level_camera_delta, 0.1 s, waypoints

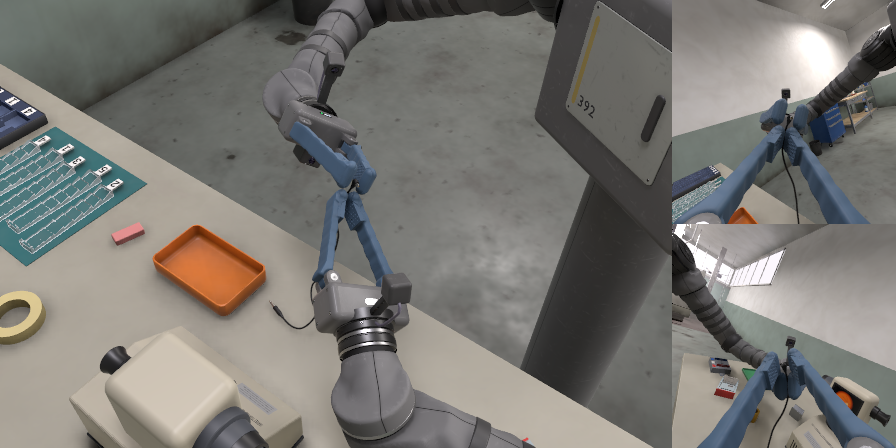R 19 515 587, 34 -21 -92, -82 -54 -19, 12. L 5 544 568, -13 -26 96, 86 44 24, 0. Camera 781, -1 71 70, 100 1 0

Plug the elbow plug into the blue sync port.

R501498499518493509499 L500500500500500500499
